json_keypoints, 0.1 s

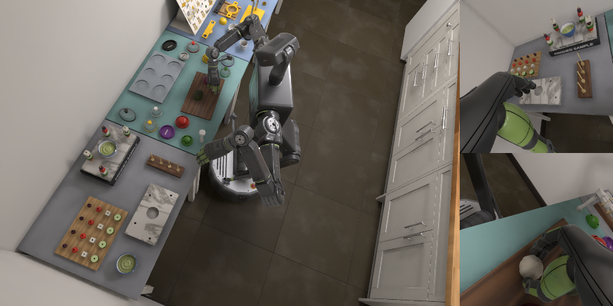R 274 -242 36, -2 1 -100, -18 98 1, 35, tips 15 22 124, 24 72 125, 6 72 125, -10 40 64, -21 39 58. L 292 368 387, 0 -1 -100, -98 -19 0, 96, tips 15 12 123, 21 -106 124, 4 -106 125, -13 -107 122, -28 -104 102. Base. Camera 354 901 1593, -10 -41 -91, -99 -2 12
{"right": {"points": [275.6, -243.1, 155.9, 278.4, -269.0, 35.5, 268.7, -214.8, 36.3], "thumb": [15.3, 21.5, 123.7], "index": [23.8, 71.7, 125.0], "middle": [6.3, 71.5, 125.0], "ring": [-9.8, 40.2, 64.2], "little": [-21.0, 38.9, 57.8]}, "left": {"points": [291.7, 368.6, 506.6, 234.7, 356.3, 386.7, 348.5, 378.9, 386.4], "thumb": [15.0, 12.0, 123.1], "index": [21.1, -105.7, 124.2], "middle": [4.0, -106.2, 125.3], "ring": [-12.6, -106.9, 121.5], "little": [-28.2, -104.4, 102.2]}, "base": [0.0, 0.0, 0.000]}

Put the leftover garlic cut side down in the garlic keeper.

{"right": {"points": [275.5, -243.0, 156.0, 276.9, -261.1, 35.8, 270.0, -222.4, 36.3], "thumb": [16.2, 31.9, 122.8], "index": [22.7, 66.6, 125.0], "middle": [6.3, 65.9, 123.2], "ring": [-9.8, 40.2, 61.3], "little": [-20.3, 39.3, 55.4]}, "left": {"points": [291.6, 368.8, 506.6, 234.6, 356.4, 386.7, 348.4, 379.0, 386.5]}, "base": [0.0, 0.2, 0.000]}
